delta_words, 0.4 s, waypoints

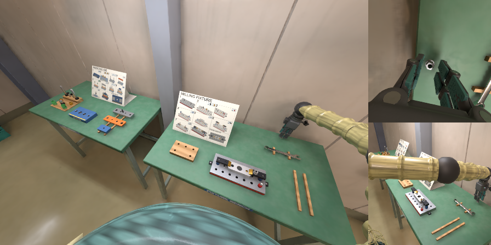R 726 751 650, 1 100 0, -54 1 -84, 34. Base. Camera 1643, 0 70 71, 100 0 0

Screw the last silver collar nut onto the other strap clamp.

R left 3 down 21 away 1 cw 1 B500500500
